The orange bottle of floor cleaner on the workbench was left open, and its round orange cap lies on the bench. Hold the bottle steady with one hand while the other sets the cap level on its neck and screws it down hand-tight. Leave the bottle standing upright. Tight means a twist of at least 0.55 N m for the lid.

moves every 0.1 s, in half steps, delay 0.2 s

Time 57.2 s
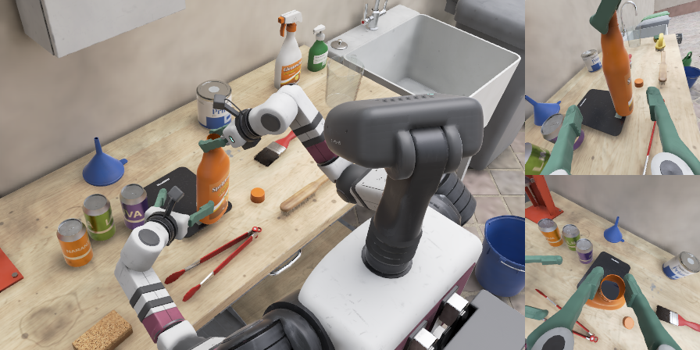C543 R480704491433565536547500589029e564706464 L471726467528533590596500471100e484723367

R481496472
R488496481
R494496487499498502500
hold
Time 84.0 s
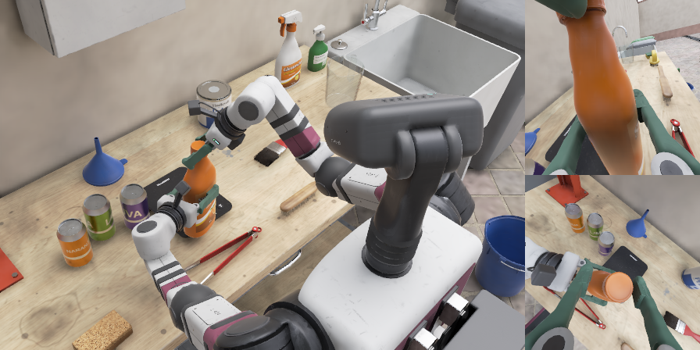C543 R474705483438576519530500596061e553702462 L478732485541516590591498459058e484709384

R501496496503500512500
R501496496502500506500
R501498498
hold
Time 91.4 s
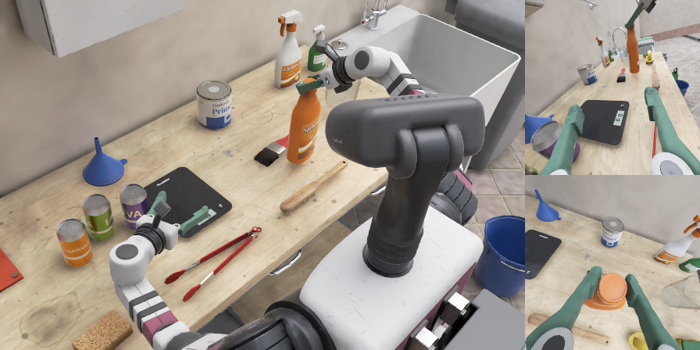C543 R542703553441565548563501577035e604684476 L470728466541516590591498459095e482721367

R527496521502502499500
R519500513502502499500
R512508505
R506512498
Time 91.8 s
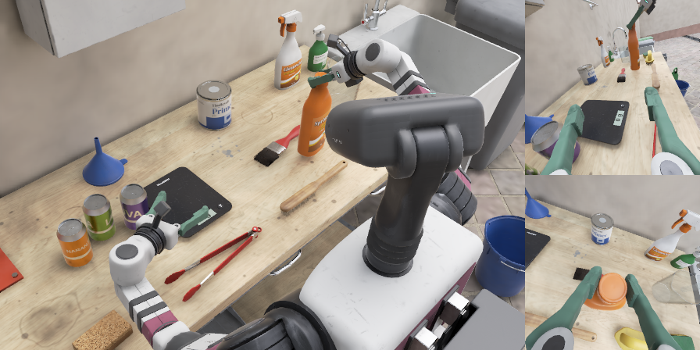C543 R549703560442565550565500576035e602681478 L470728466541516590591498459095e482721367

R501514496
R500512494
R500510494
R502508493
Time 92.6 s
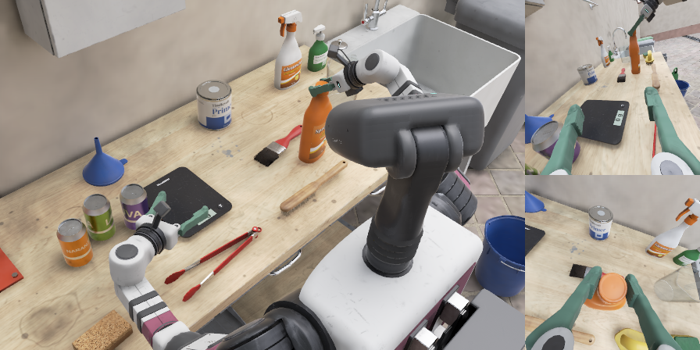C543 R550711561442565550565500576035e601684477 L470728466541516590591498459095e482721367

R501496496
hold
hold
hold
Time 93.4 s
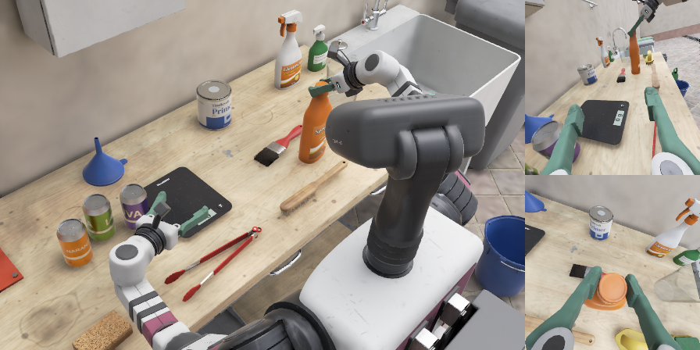C543 R550711561442564550565500576035e601684477 L470728466541516590591498459095e482721367

hold
R501500498498500501535
hold
R499498496500500500500
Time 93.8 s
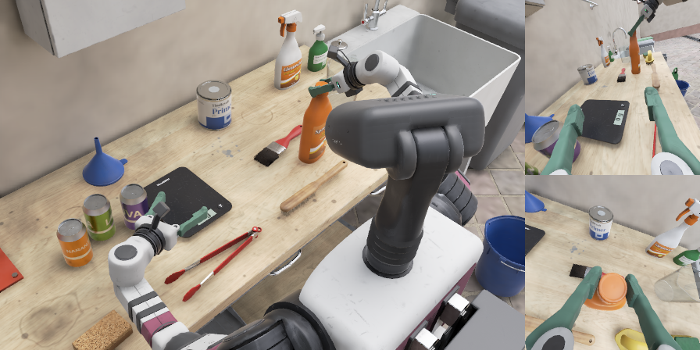C543 R550711561442564550565500576035e601684477 L469728466541516590591498459095e481721367

hold
hold
hold
hold
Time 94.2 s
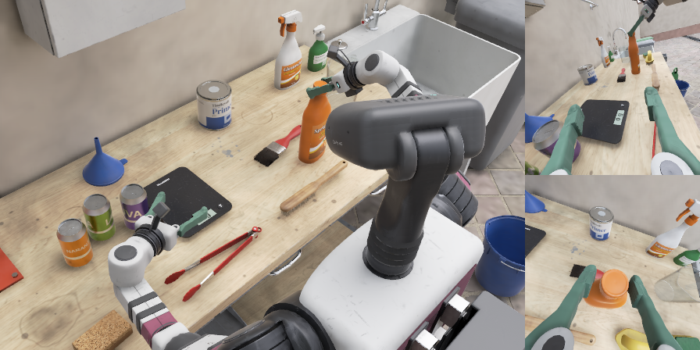C543 R550711560442564550565500576055e601684477 L469728465541516590591498459095e481721367

hold
R502498499
R501492498
R505482494
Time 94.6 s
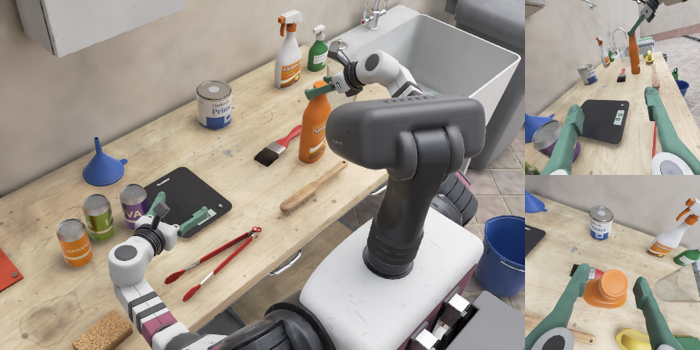C543 R550711560442564550565500576070e601684477 L469728465541516590591498459095e481721367

R508472493
R512460490
R514448490
R515444487
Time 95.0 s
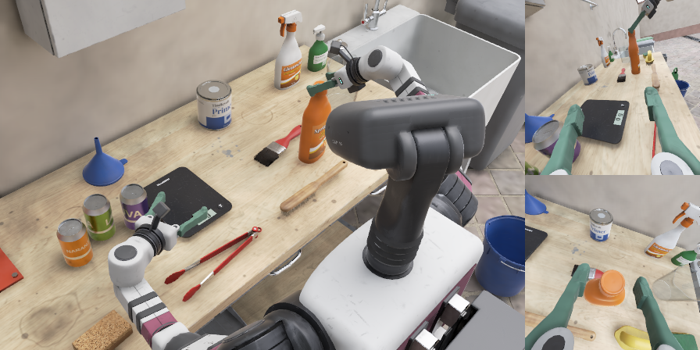C543 R551706559442564550565500576070e603683477 L469728465541516590591498459095e481721367

R514446485
R511458488
R506472492
R503484495
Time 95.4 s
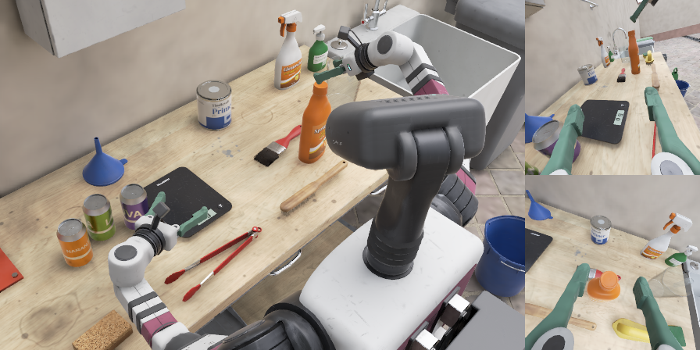C543 R555695557442564550565500576070e608678477 L469728465541516590591498459095e481721367

hold
hold
R500500500
hold
hold
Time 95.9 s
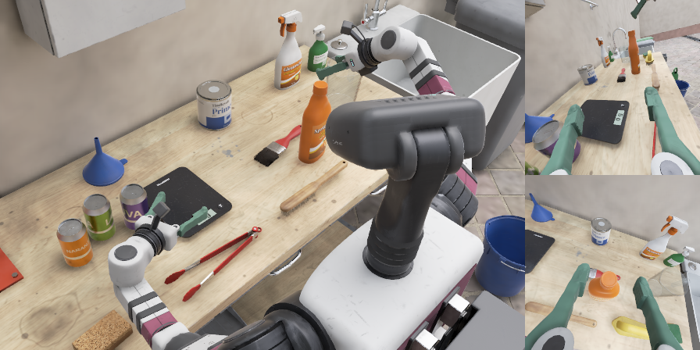C543 R555692556442564550565500576070e610676477 L469728465541516590591498459095e481721367

hold
R498500501
R499502502
hold
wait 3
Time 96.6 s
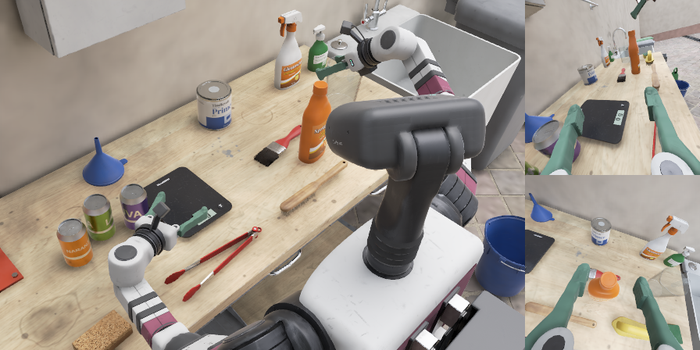C543 R555692556442564550565500576070e609676477 L469728465541516590591498459095e481721367

hold
hold
hold
hold
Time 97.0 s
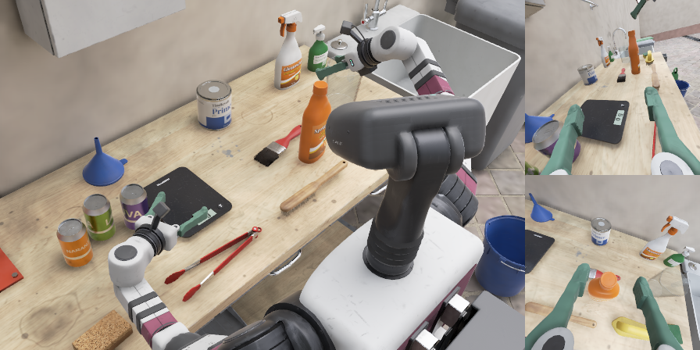C543 R555692556442564550565500576070e609676477 L469728465541516590591498459095e481721367

hold
hold
hold
hold
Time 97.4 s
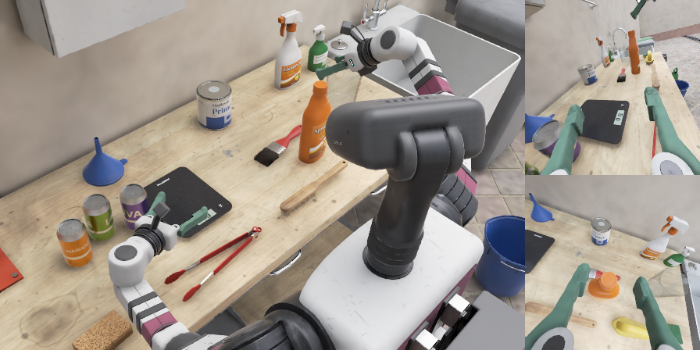C543 R555692556442564550565500576070e609676477 L469728465541516590591498459095e481721367

done
